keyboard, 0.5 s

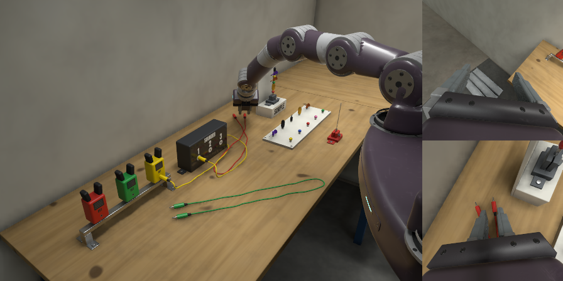R 123 576 1266, 3 80 60, 100 0 -4, 23. L 29 390 160, -85 53 1, 1 0 100, 94. Base. Camera 622, -1 49 87, 100 2 0

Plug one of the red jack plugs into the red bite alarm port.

R> d4 f26 w18 e1
